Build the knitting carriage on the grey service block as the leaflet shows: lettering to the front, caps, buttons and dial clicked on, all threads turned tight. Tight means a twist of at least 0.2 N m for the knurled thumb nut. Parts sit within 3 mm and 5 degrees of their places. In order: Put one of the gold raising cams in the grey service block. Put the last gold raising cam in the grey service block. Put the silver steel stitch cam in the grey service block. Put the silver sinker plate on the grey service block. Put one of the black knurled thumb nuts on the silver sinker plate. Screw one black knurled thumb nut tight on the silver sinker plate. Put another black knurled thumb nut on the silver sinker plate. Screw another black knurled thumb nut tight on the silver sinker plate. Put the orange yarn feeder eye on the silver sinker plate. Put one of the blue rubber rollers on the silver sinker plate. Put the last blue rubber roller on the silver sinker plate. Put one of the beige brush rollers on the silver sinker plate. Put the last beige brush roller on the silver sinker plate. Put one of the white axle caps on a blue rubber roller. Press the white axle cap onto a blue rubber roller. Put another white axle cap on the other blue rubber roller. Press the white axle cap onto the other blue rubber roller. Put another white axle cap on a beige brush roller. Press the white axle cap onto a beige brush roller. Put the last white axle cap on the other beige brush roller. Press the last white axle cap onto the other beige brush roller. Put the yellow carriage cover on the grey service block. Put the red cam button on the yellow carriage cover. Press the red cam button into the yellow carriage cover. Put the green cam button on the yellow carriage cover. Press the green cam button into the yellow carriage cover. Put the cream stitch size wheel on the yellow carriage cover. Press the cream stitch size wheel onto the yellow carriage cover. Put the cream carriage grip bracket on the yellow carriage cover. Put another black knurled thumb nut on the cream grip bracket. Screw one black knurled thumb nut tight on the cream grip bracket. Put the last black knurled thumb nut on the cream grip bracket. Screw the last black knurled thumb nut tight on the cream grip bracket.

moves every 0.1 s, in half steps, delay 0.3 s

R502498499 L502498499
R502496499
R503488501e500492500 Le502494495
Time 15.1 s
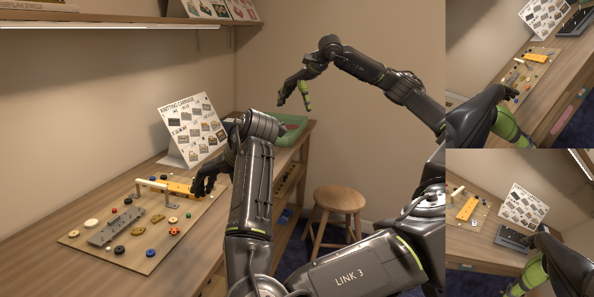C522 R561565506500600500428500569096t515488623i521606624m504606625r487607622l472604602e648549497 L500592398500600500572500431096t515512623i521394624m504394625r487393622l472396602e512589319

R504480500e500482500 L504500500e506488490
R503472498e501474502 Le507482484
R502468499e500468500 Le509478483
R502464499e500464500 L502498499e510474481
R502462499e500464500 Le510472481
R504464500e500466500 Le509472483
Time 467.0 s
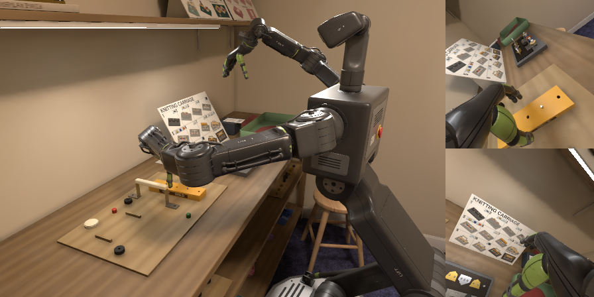C522 R511550589500600500418500558096t515488623i521606624m504606625r487607622l472604602e599536591 L455627494501600501463501407072t515497624i524410626m506410626r490459566l479461559e485576410

L503520501
L502514499
L502506499
hold
L503498501
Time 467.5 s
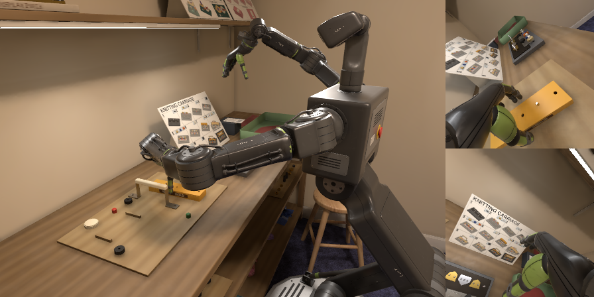C522 R511550589500600500418500558096t515488623i521606624m504606625r487607622l472604602e599536591 L455634494500600501462501407072t515497624i524410626m506410626r490459566l479461559e485578410

hold
Lt500496500i500504500m500505500
hold
Lt500496500i500504500m500505500
Lt500496500i500504500m500505500
Lt500496500i500504500m500505500
Lt500496500i500505500m500505500
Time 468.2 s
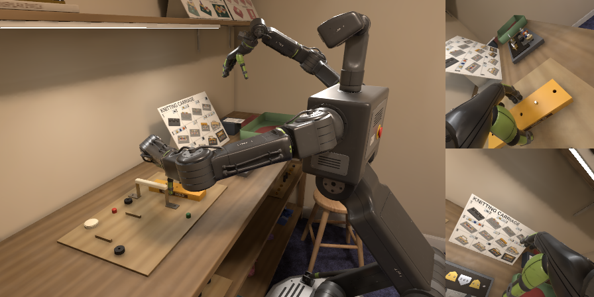C522 R511550589500600500418500558096t515488623i521606624m504606625r487607622l472604602e599536591 L455635494500600501462501407066t515494625i524413626m506413626r490459566l479461559e485579410

Lt500496500i500505500m500505500
Lt500496500i500505500m500505500
Lt500501500i500505500m500501500
Lt500499500i500501500m500501500
Lt501489499i499504499m500505498r500500499l500500499
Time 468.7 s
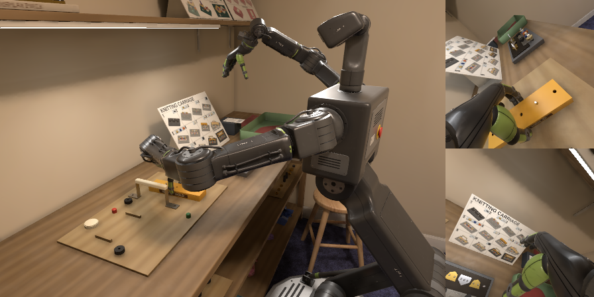C522 R511550589500600500418500558096t515488623i521606624m504606625r487607622l472604602e599536591 L455635494500600501462501407055t515489625i524419626m506420626r490459566l479461559e485579410

Lt501477497i499509499m500511497r500500497l500500497
Lt502470495i499513498m500514496
Lt502472495r500500497l501499497
Lt502471494i499515497m500515496r500500497l501499498
Ll501499498
Li498515498m499515496r500500497l500500498
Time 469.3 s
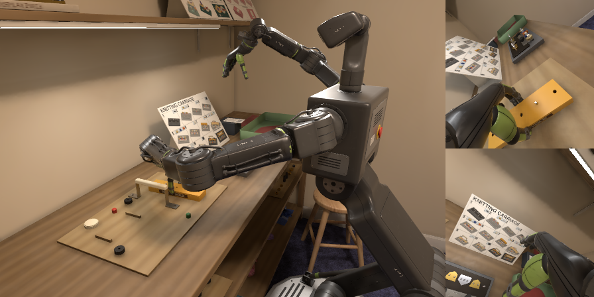C522 R511550589500600500418500558096t515488623i521606624m504606625r487607622l472604602e599536591 L455635494500600501462501407050t515487624i524422625m506422625r490460563l478461557e485579410

L503494501
L503472501i498514498r500499497l500500498
L503446501
L505430504500496500500e496472497
L511428515500492500500r500499498l500499498e496468500
L533442543500478500500e496476505
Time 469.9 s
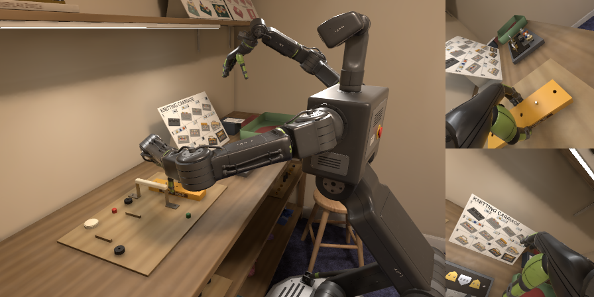C522 R511550589500600500418500558096t515488623i521606624m504606625r487607622l472604602e599536591 L456633494500600501462501407050t515487625i523422626m506422625r490459559l478460553e485578410

L555460574500460500500e493478513
L568474593500452500500
L573482599500448500500
L575484598502446499500
L575486598502446499500
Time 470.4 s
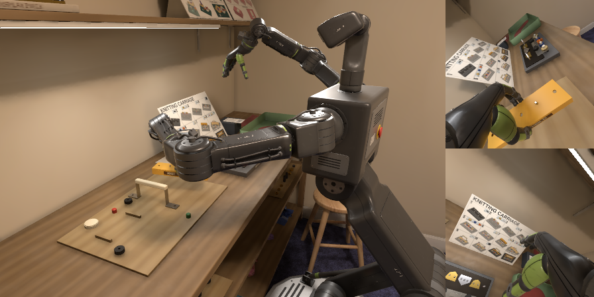C522 R511550589500600500418500558096t515488623i521606624m504606625r487607622l472604602e598536591 L462618503500600501479501402050t515487625i523422626m506422625r490458556l478459551e484571411

L576486600502446499500
L573488599500446500500t500472494r499499500
L573488599500446500500
L571486598500446500500e521486640
L571486598500446500500e536484647
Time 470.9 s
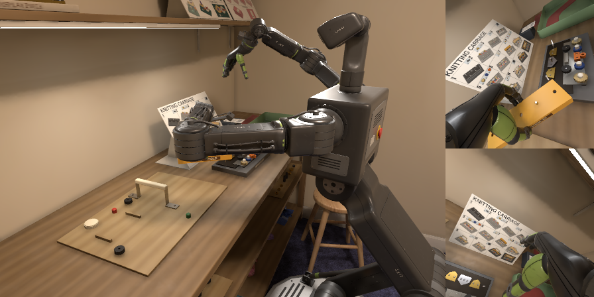C522 R511550589500600500418500558096t515488623i521606624m504606625r487607622l472604602e598536591 L481615529500600500528500404050t515487625i523422626m506422625r490458556l478459551e481567429

L571486598500446500500e555488648
L572488597500444500500e572494645
L569492590501448502500e586496633
L550514561503464501500e567508591
L526538531500480500500e541520548
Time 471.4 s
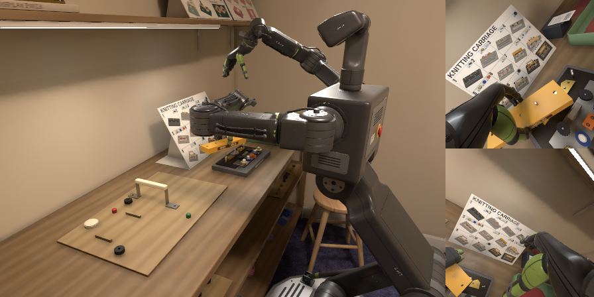C522 R511550589500600500418500558096t515488623i521606624m504606625r487607622l472604602e599535591 L501612556500600500571500429050t514487624i523422626m506422625r489457556l478459551e489563467

L507528508
L502508499
L501496497503500501500t503471494
hold
hold
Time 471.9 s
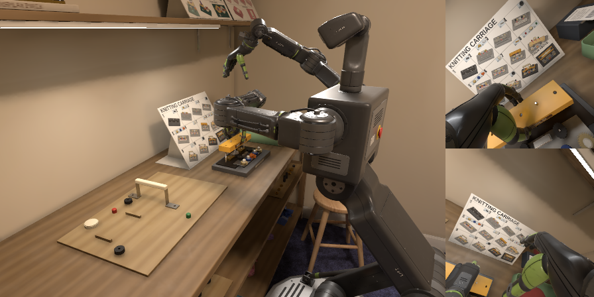C522 R512550589500600500418500558096t515488623i521606624m504606625r487607622l472604602e598536591 L512617571500600499588500453050t514487624i523422626m506422625r489457556l478459551e503565488

hold
hold
L499498494
L498498492
hold
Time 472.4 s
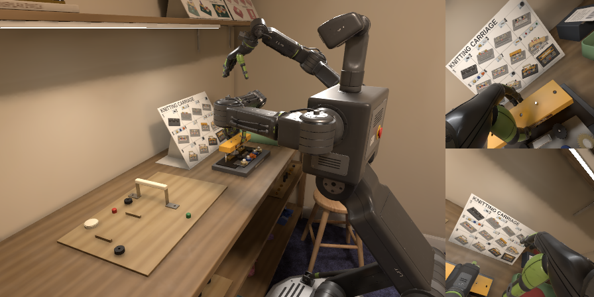C522 R512550589500600500418500558096t515488623i521606624m504606625r487607622l472604602e598536591 L512617571499600500588501453050t514487624i523422626m506422625r489457556l478459551e503565488

hold
hold
L500500500
L500506500
L500510500
L501510497
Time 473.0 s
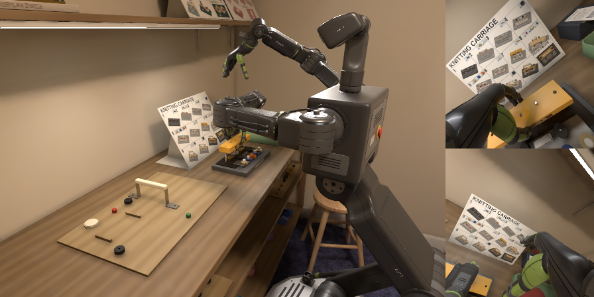C522 R512550589500600500418500558096t515488623i521606624m504606625r487607622l472604602e598536591 L512617570499600500588501453050t514487624i523422626m506422625r489457556l478459551e503566488

L501510497
L501512497
L501512497
L501510497
L501510497
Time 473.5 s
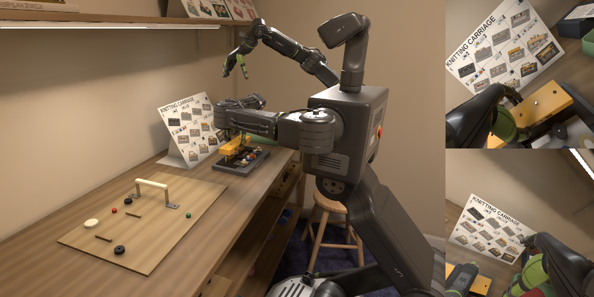C522 R512550589500600500418500558096t515488623i521606624m504606625r487607622l472604602e598536591 L511620571499600500588501453050t514487624i523422626m506422625r489457556l478459551e503567488

L501510497
Le502514499
hold
L500498496
hold
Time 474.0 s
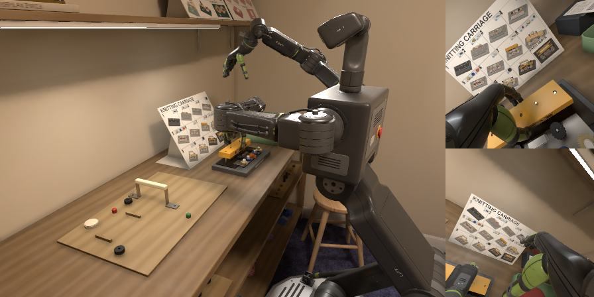C522 R512550589500600500418500558096t515488623i521606624m504606625r487607622l472604602e598536591 L511624571499600500588501453050t514487624i523422626m506422625r489457556l478459551e503570488

L501498497
L501504497
L501510497
L501512497
L501510497
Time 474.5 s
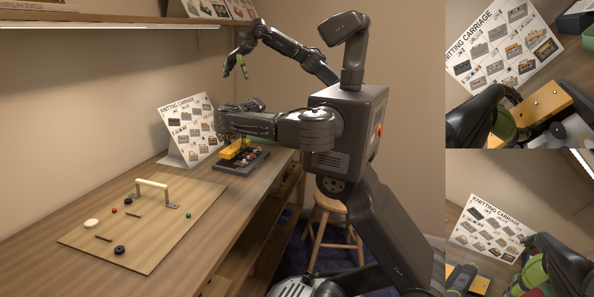C522 R512550589500600500418500558096t515488623i521606624m504606625r487607622l472604602e599535591 L511624571499600500588501453050t514487624i523422626m506422625r489457556l478459551e503571488

hold
hold
hold
L501502497
L501506497
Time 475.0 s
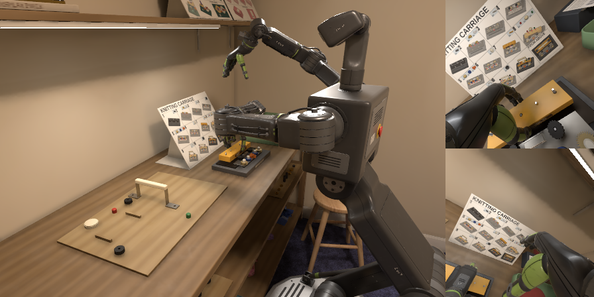C522 R512550589500600500418500558096t515488623i521606624m504606625r487607622l472604602e599535591 L511627571499600500588501453050t514487624i523422626m506422625r489457556l478459551e504573488

L501508497
L501508497e503516501
Li500514497m500514497
hold
hold
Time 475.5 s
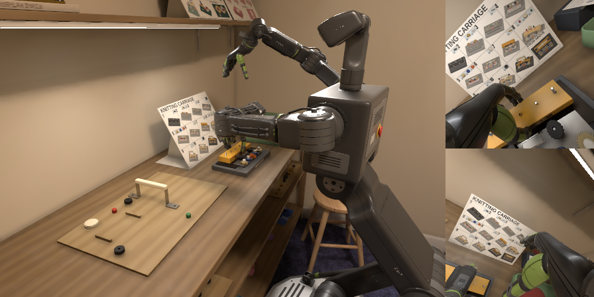C522 R512550589500600500418500558096t515488623i521606624m504606625r487607622l472604602e599535591 L511629571499600500588501453050t514487624i523422626m506422625r489457556l478459551e504574488

L501498497
Lt502478497i499511499m499511498
L501498497t500493500i500504500m500504500
Lt500501500i500499500m500499500
Lt500503500i500497500m500497500
Lt500504500i500495500m500495500
Lt500505500i499493500m500493500r500501502l500500503
Lt500503500i499496500m500496500r500502506l500501503
Lt501502500r500501504l501502506
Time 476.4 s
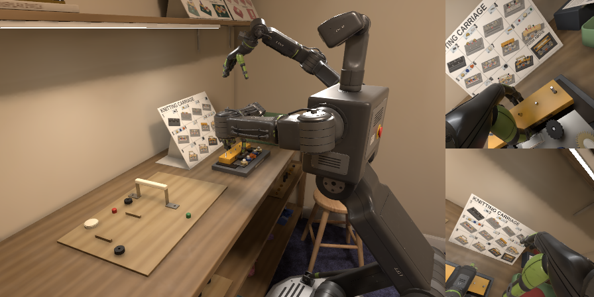C522 R512550589500600500418500558096t515488623i521606624m504606625r487607622l472604602e598536591 L511629571499600500588501453055t515490625i525419625m506419626r489457556l478459551e504575488

Ll501501503
Lr500500502
Ll500500502
hold
L501494497t501502499r500500502
L501476497r500500502l501500502
L501460497
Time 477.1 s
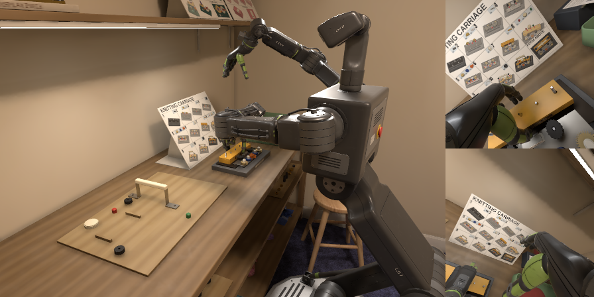C522 R512550589500600500418500558096t515488623i521606624m504606625r487607622l472604602e598536591 L511630571499600500588500453062t515491625i524414625m506414626r490459562l478460556e504575488

L501468497t499500500r500500502
Lt499499501
Lr500501501
L499498498
L499494498t500494500i500506500m500506500
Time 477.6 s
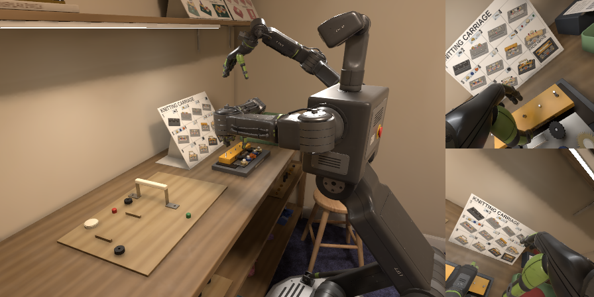C522 R512550589500600500418500558096t515488623i521606624m504606625r487607622l472604602e599536591 L512624571499600500588501453063t516493624i524414625m506414626r490459565l479461559e503573488

L501470497t500489500i500512500m500512500
L494450490i500512500m500513500
L469452465t500490500i500512500m500513500
L442470436500498500500t500490500i500505500m500506500e450486439
Re500502500 L425486418t500497500i500505500m500505500e439490419
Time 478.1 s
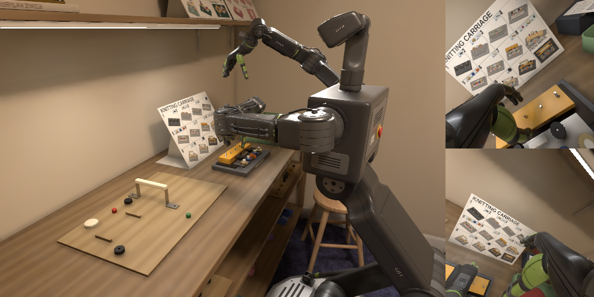C522 R512550589500600500418500558096t515488623i521606624m504606625r487607622l472604602e598536591 L511620571500600500588501453048t515485625i524423626m506422626r490460566l479460559e503570487

L421496411t500496500e442494409
L419500408499498498500t500497499i500503500m500503499
L420494410t501490498i499505499m500505498r500500498l500500499
L423500410t500498500i500501500m500499500r500500501l500501500
L421500411500498500500i500499500m500498500r500500501e474498404
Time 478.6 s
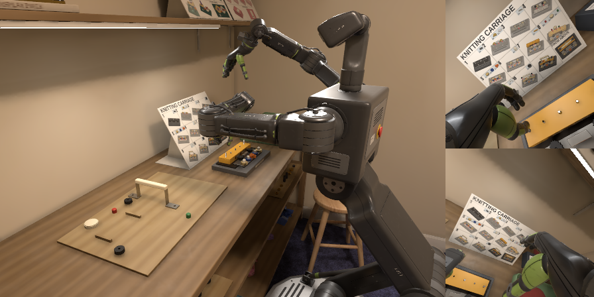C522 R511550589501600500418501558096t515488623i521606624m504606625r487607622l472604602e598536591 L496615555499600500589501454029t515477625i524432626m506432626r490460566l479460559e490568471

L419498412l500500501e481494405
L418498411500498500500m500499500e489498406
L420498410t500501500e495500409
L421498411500498500500e501498415
L422498413e506500416
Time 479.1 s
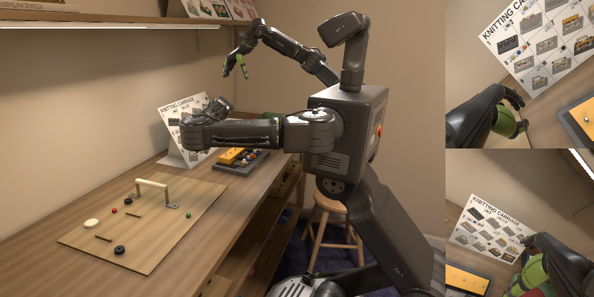C522 R511550589500600500418500558096t515488623i521606624m504606625r487607622l472604602e599536591 L474615531500600501589501455025t515473625i524433625m506433625r490460566l478461559e481568443

L419496412500498500500e509498426
L419500412e513500429
L421498411500498500500e515500437
L421496411e516498443
L420498414500498500500
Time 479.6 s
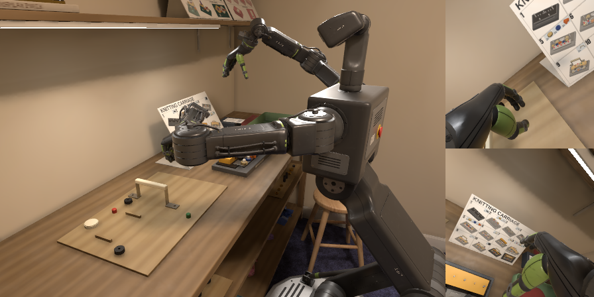C522 R511550589500600500418500558096t515488623i521606624m504606625r487607622l472604602e599536591 L451615507500600501590500456026t515474625i524433625m506432625r490460566l478461560e482568419

L420500414
L422496413501498502500
L422496413499496503500
L422500413
L433514425
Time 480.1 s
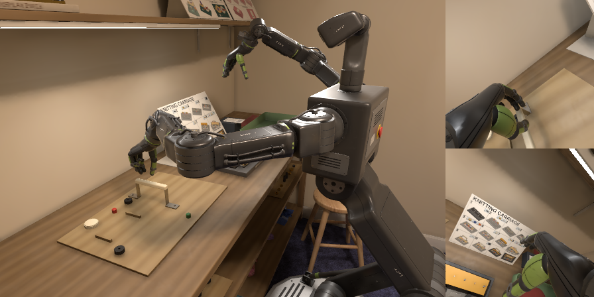C522 R511550589500600500418500558096t515488623i521606624m504606625r487607622l472604602e599536591 L429615484501600501590499457026t515474625i524433625m506432625r490460566l478461560e486568404

L445530439
L470544466e498510505
L490552487e498512505
L501556497e498518508
L504554500e498518508
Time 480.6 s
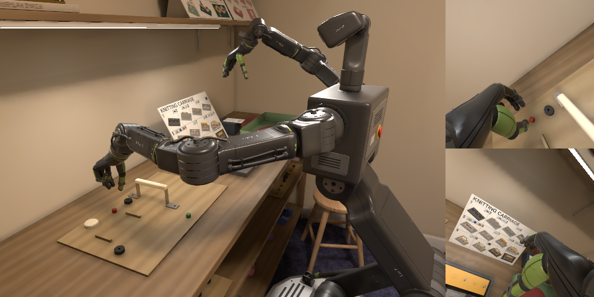C522 R511550589500600500418500558096t515488623i521606624m504606625r487607622l472604602e599536591 L409619463501600501591500459026t515474625i524433625m506432625r490460566l478461560e487570401

L504532500
hold
hold
L503496501
L503498501
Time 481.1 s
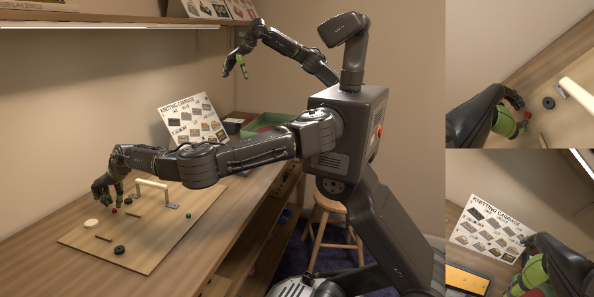C522 R511550589500600500418500558096t515488623i521606624m504606625r487607622l472604602e599536591 L407633461500600501591500459026t515474625i524433625m506432625r490460566l478461560e487573402

L502506503500498500500
L501514506
L503520505501498502500
L504518503
L503514501
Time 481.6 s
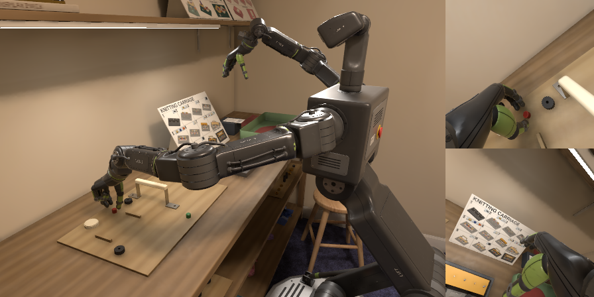C522 R511550589500600500418500558096t515488623i521606624m504606625r487607622l472604602e599536591 L407634461500600501591500460026t515474625i524433625m506432625r490460566l478461560e487573402

L503508501
L503502501500500500500
hold
hold
L503498501
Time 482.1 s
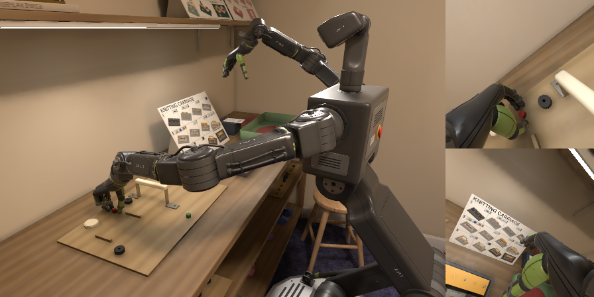C522 R511550589500600500418500558096t515488623i521606624m504606625r487607622l472604602e599536591 L407638462500600501592501460026t515474624i524433625m506432625r490460566l478461560e487575403

L503496501
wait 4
L504496503
L505494504
hold
hold
hold
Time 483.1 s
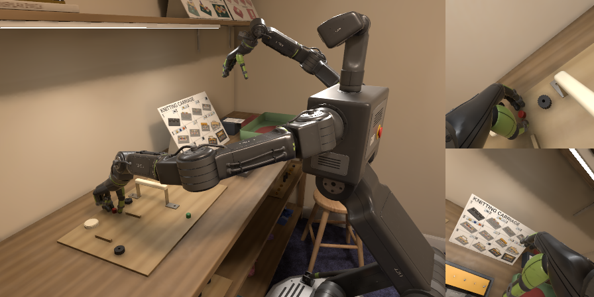C522 R511550589500600500418500558096t515488623i521606624m504606625r487607622l472604602e599536591 L407638462500600501592501460026t515474624i524433625m506432625r490460566l478461560e487575403

Lt500495500i500505500m500505500
hold
Lt500495500i500505500m500505500
Lt500495500i500505500m500505500
Lt500496500i500505500m500505500
Lt500495500i500505500m500505500
Lt500500499i500506500m500500499
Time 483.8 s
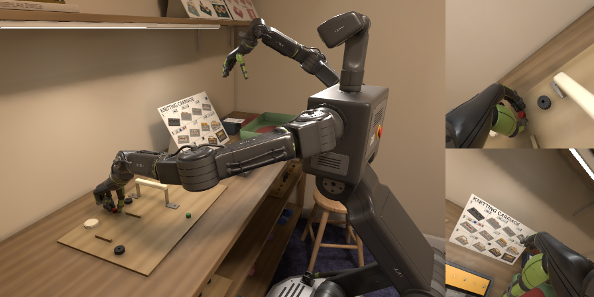C522 R511550589500600500418500558096t515488623i521606624m504606625r487607622l472604602e599536591 L407638462500600501592501460017t515469624i524437625m506437625r490460566l478461560e487575403

Li500505500
Li500506500
Lt500496499i500501499m500502499
Lt500491498i499502498m500505499r500500497l501500498
Lt500494499i499499499m500503500
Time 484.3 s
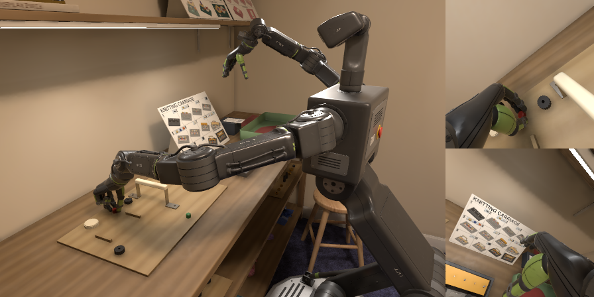C522 R511550589500600500418500558096t515488623i521606624m504606625r487607622l472604602e599536591 L407638462500600501592501460010t515467624i524445626m506439625r490460566l478461560e487575403

Li500500499m500504499l501500497
Li500501500r500500497
Lt500496499i500501500m500505498l500500498
Lr500500497l500500498
Lr500499497l500500498
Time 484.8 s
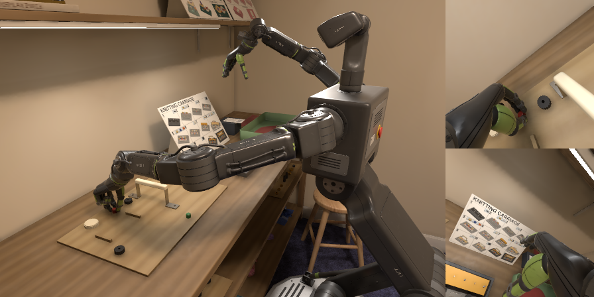C522 R511550589500600500418500558096t515488623i521606624m504606625r487607622l472604602e599536591 L407638462500600501592501460006t516464624i523447624m506440625r490460564l479461558e487575403

L503480501l500499498
L503446501
L503418501
L507408505r500499499l500499499
L521414521
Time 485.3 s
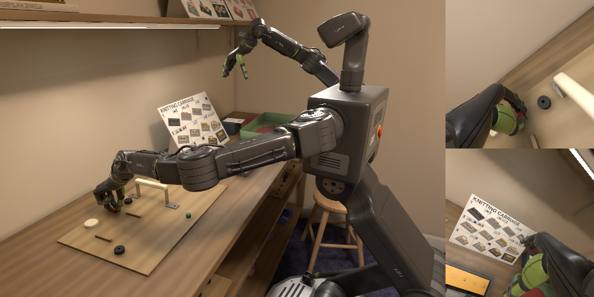C522 R511550589500600500418500558096t515488623i521606624m504606625r487607622l472604602e599536591 L407637462500600501592501460007t516465624i523447625m507440625r490459560l479460554e487575403

L545434544
L568456568500502500500e497484504
L580480581t499494499m499505498r500499499e493486513
L585492587499502498500t499493498l501500499
L587498586499502498500t499492498m499506498r500499498
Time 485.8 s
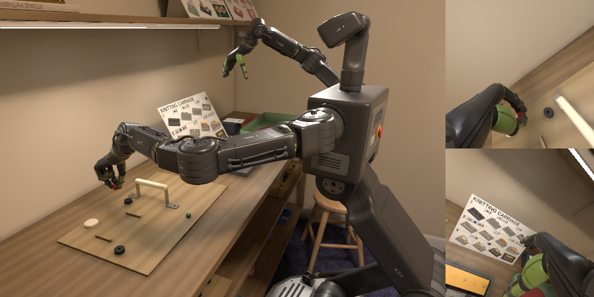C522 R511550589500600500418500558096t515488623i521606624m504606625r487607622l472604602e599536591 L412616467500600501592501460007t516465624i523447625m507440625r490458559l478459553e487569400

L589498586500504500500i499502499l500500499
L588498584m500507497l500499499
L586498585e483500555
L584498586501502497500e482496567
L586496585e485496568
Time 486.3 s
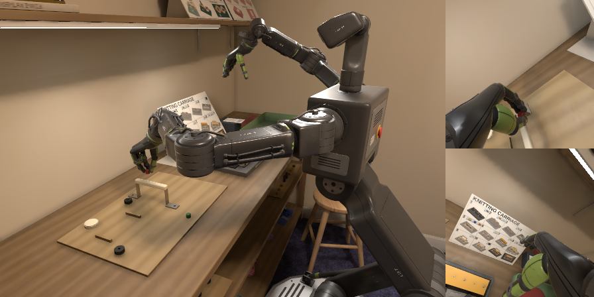C522 R511550589500600500418500558096t515488623i521606624m504606625r487607622l472604602e598536591 L434614489499600501591501458006t516465624i523447625m506440626r490457557l479459552e485567406

L586498585500504500500e487500576
L587498586e490500585
L586498585
L585496583499502498500
L585496583
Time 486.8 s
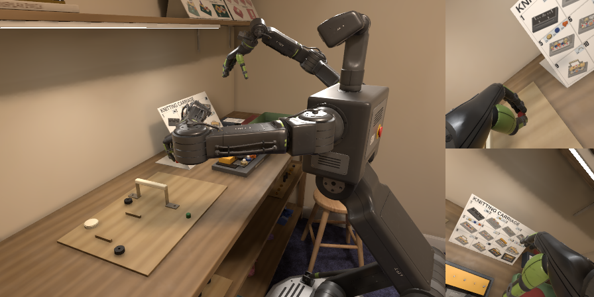C522 R511550589500600500418500558096t515488623i521606624m504606625r487607622l472604602e599536591 L457613512500600501590501457006t516465624i523448624m506440625r490457557l478458551e481567423

L586498585500502500500e514498600
L586498585501504502500e522496600
L585498583e530498600
L584498581500502500500i500501500r500499499e539500602
L582500580
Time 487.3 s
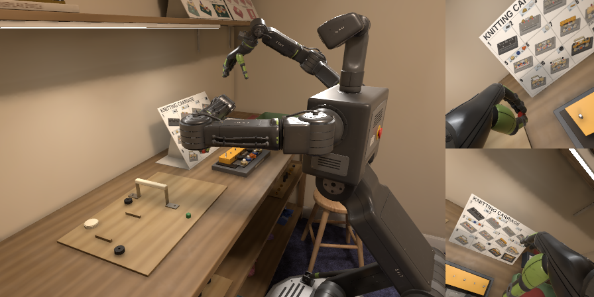C522 R511550589500600500418500558096t515488623i521606624m504606625r487607622l472604602e598536591 L481613535500600500589500455006t516465624i523448624m506440625r490457557l478458551e482567449

L577514572500502500500
L555520554
L527542524
L506544503
L500524496
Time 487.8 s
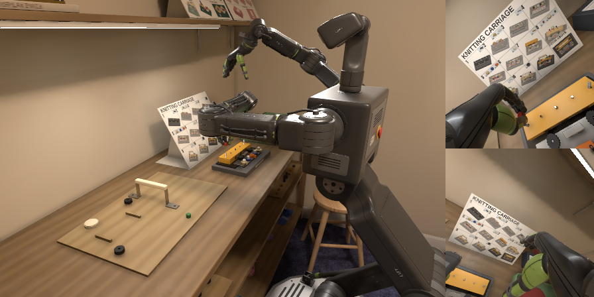C522 R512550589500600500418500558096t515488623i521606624m504606625r487607622l472604602e598536591 L503615558500600500588500453006t516465624i523448625m506440625r490456556l478458551e493568475

hold
hold
hold
hold
hold
